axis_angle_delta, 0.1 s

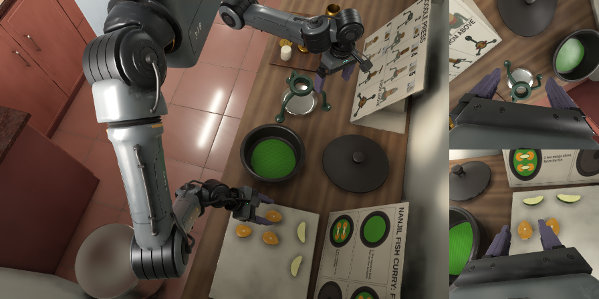R 282 -263 93, 70 11 -70, 16 -99 1, 58. L 390 157 242, 0 -12 -99, -72 -69 8, 94. Base. Camera 337 -529 1120, -22 39 -90, 95 28 -11

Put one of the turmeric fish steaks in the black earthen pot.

right position: 0.2 0.1 -0.4; rotation: 0.23 0.53 -0.81 0.7
left position: 0.0 0.0 0.0
base: 0.0 0.0 0.0
